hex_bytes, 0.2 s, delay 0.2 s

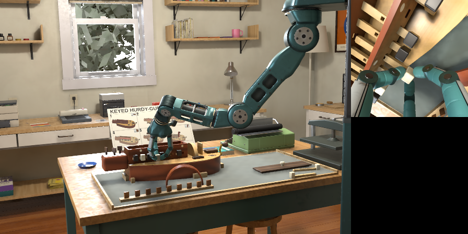R -82 387 1589, -11 98 16, 37 19 -91, 15, tips 0 -16 151, 14 8 151, -14 8 151. Base. Camera 503, 0 14 99, 100 3 0

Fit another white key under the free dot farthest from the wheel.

8047E4807800800800FF9800800800800800800800800800800800800
